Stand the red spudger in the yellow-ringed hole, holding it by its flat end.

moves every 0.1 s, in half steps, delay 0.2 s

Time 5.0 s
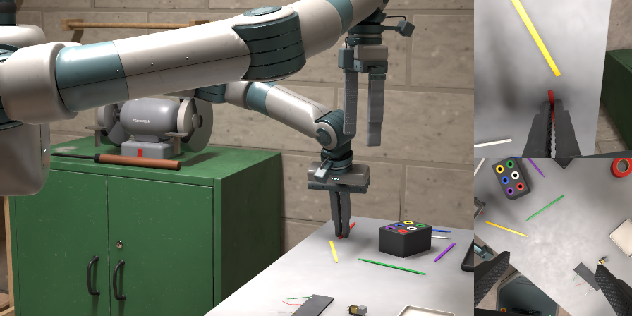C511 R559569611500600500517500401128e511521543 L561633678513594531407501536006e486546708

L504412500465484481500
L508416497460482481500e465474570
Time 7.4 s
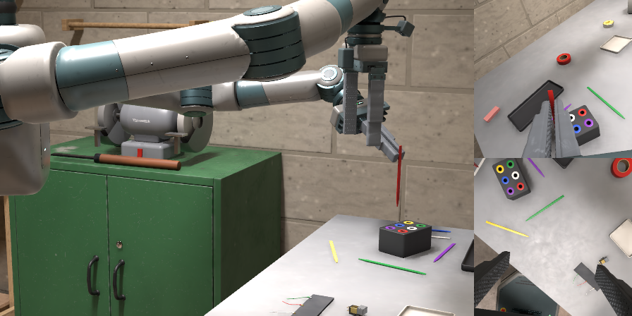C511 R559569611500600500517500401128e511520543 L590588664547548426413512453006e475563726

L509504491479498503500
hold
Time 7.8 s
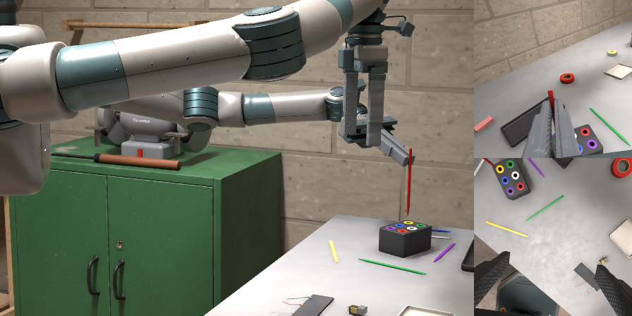C511 R559569611500600500517500401128e511520543 L594590662547535419413500450006e476568720

hold
hold
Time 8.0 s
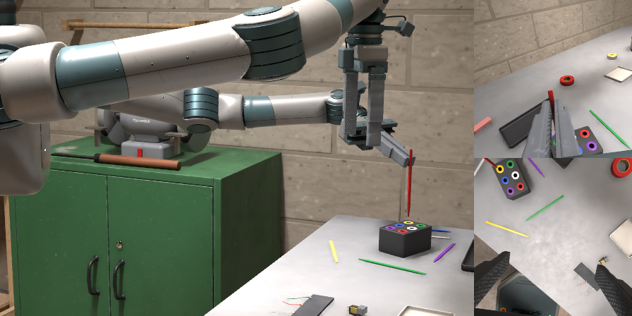C511 R559569611500600500517500401128e511520543 L594590662547534418413500450006e476568720

L497496496
L498494495
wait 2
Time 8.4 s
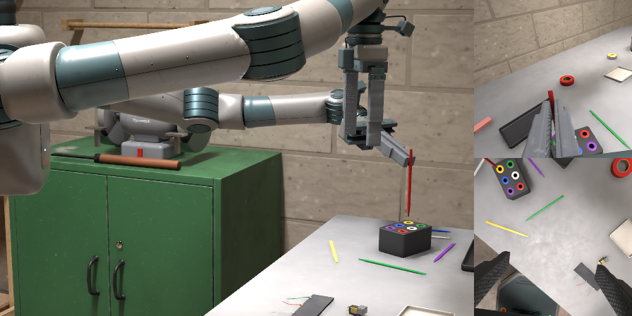C511 R559569611500600500517500401128e511520543 L594589662547534418413500450006e477568720

hold
L496506498
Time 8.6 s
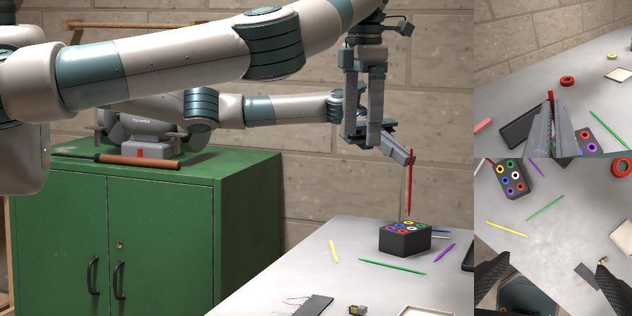C511 R559569611500600500517500401128e511520543 L594589662547534418413500450006e477568720

L499514497
L497524496
L497528496
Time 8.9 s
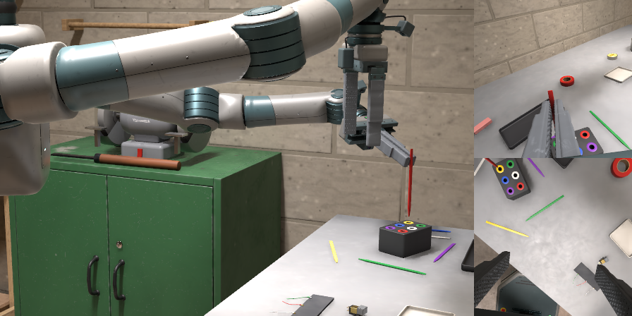C511 R559569611500600500517500401128e511520543 L594590662547534418413500450006e477568720

L497532496
L496536498
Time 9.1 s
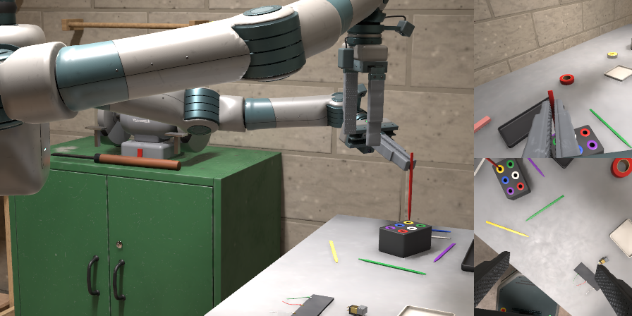C511 R559569611500600500517500401128e511520543 L594592662547534418413500450006e477569719

L496538498
L496540500
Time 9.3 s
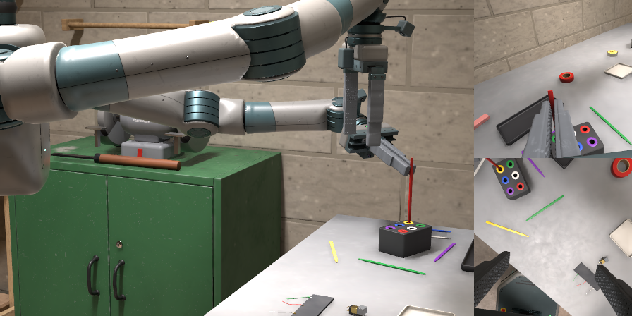C511 R559569611500600500517500401128e511520543 L595596661547534418413500450006e477571718

L496536498
L496532498
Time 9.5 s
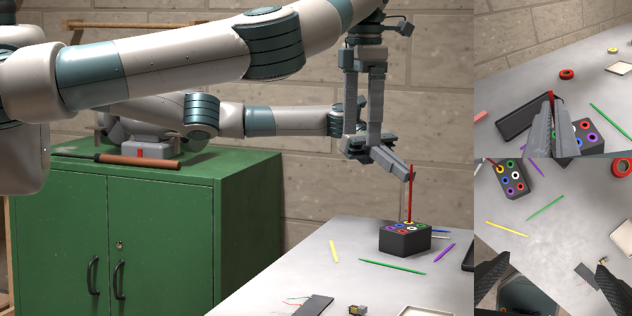C511 R559569611500600500517500401128e511520543 L595599662547534418413500450006e477572717

hold
hold
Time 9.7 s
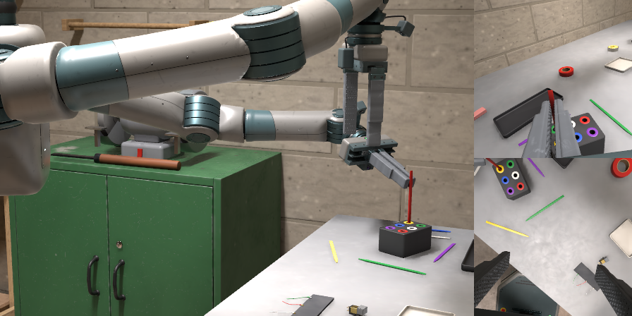C511 R559569611500600500517500401128e511520543 L595602662547534418413500450006e477573716

L496498500
hold
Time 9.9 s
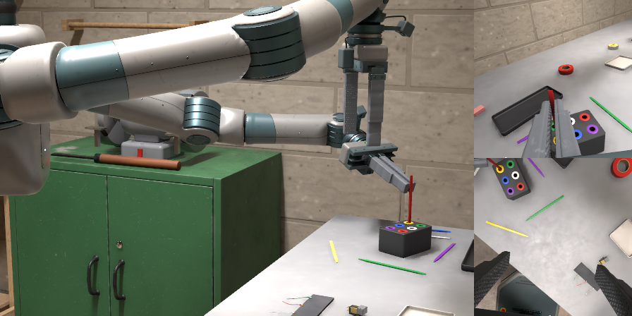C511 R559569611500600500517500401128e511520543 L595604661547534418413500450006e477574715

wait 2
L496498498500500500518
hold
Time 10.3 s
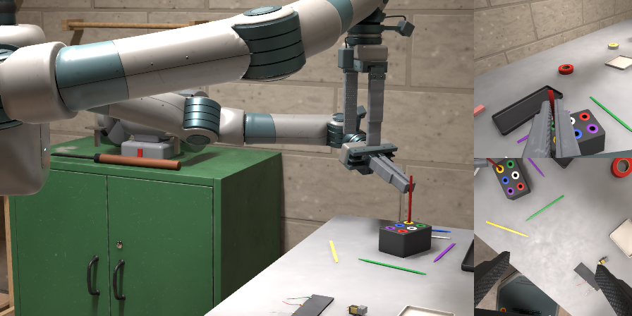C511 R559569611500600500517500401128e511520543 L595604662547534418413500450006e477575715

hold
hold
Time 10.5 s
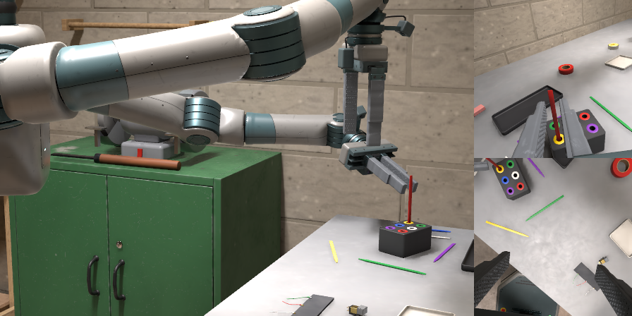C511 R559569611500600500517500401128e511520543 L595604662547534418413500450024e477575715

L494496499500500500516
L489490510
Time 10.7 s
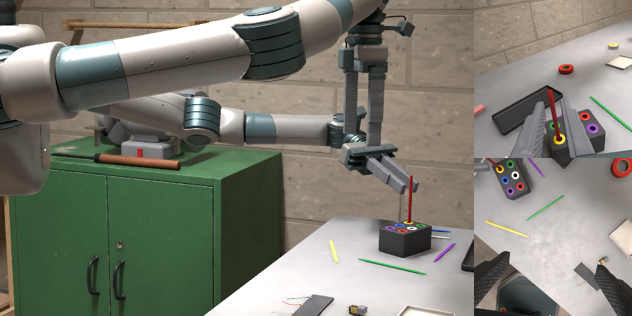C511 R559569611500600500517500401128e511520543 L595604662547534418413500450024e477574715

L478484527500500500516
L464466556e476488555
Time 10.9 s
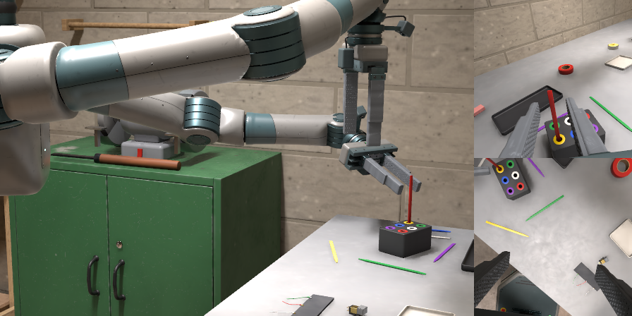C511 R559569611500600500517500401128e511520543 L594604662547534418413500450040e477575715

L452448577
L447432588
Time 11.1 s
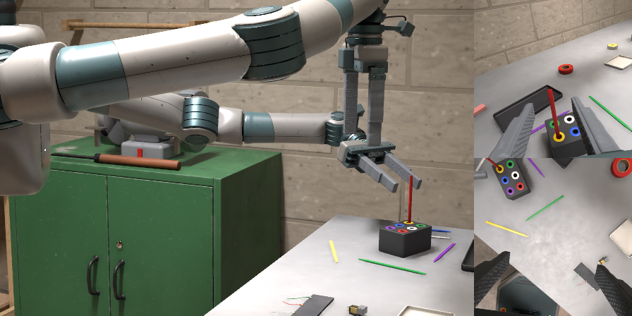C511 R559569611500600500517500401128e511520543 L592602665547534418413500450056e475575720

L450430578
L464448552
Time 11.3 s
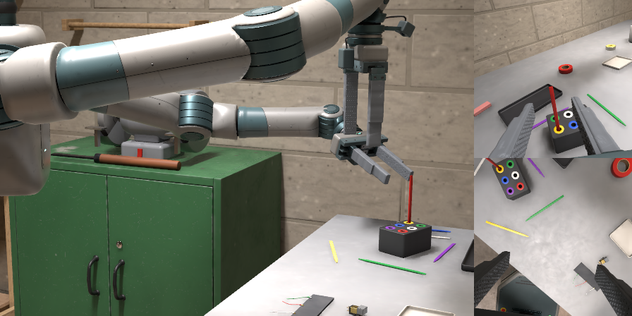C511 R559569611500600500517500401128e511521543 L588597673547534419413500450056e470573728

hold
hold
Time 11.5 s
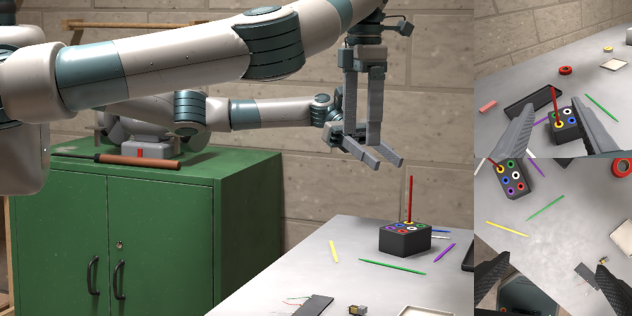C511 R559568611500600500517500401128e511521543 L585592678547534419413500450056e468572731

hold
hold
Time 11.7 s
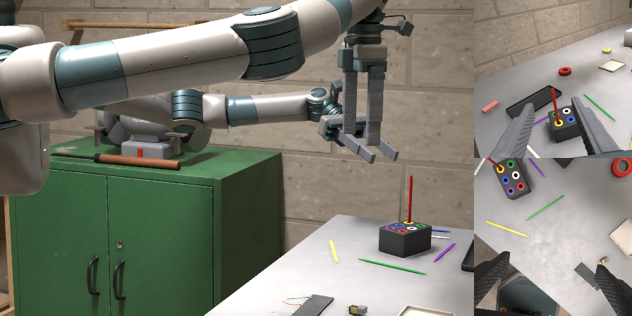C511 R559568611500600500517500401128e511521543 L584591680547534418413500450056e467571734

hold
hold
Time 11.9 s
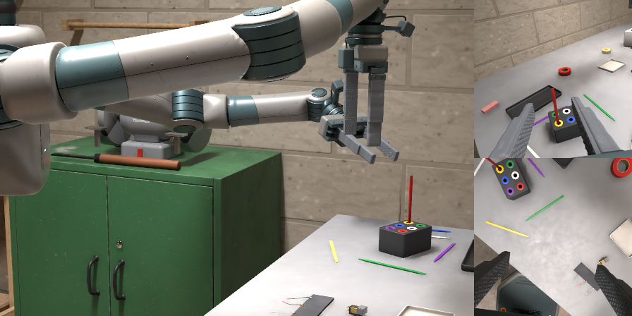C511 R559569611500600500517500401128e511521543 L584591680547534418413500450056e467570734

hold
hold
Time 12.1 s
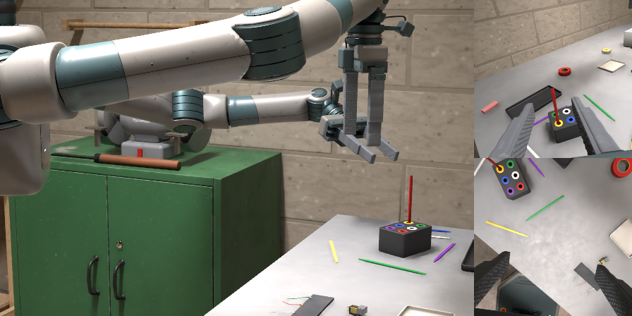C511 R559569611500600500517500401128e511521543 L584591680547534418413500450056e467570734

hold
hold
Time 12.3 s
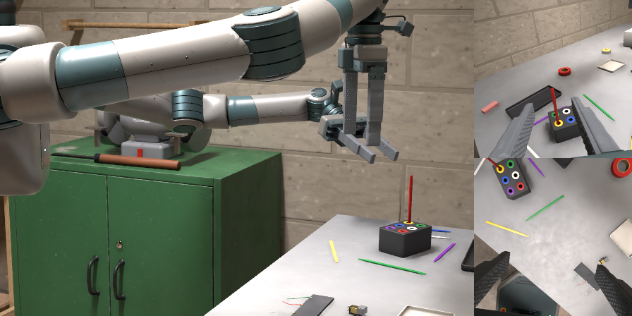C511 R559569611500600500517500401128e511521543 L584591680547534418413500450056e467571734

hold
hold
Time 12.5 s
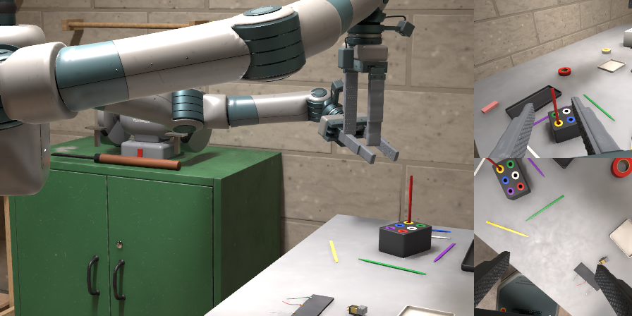C511 R559569611500600500517500401128e511521543 L584591680547534418413500450056e467571734

hold
hold
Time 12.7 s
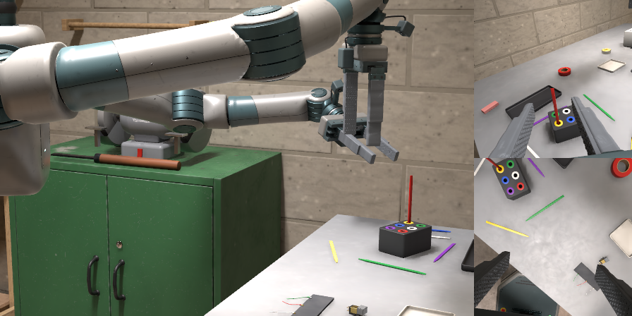C511 R559569611500600500517500401128e511521543 L584591680547534418413500450056e467571734

hold
hold
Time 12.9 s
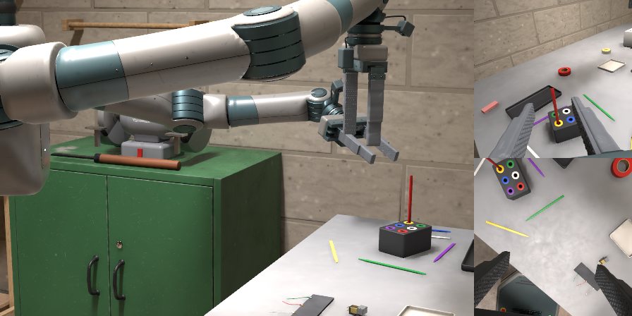C511 R559569611500600500517500401128e511521543 L584591680547534418413500450056e467571734

done
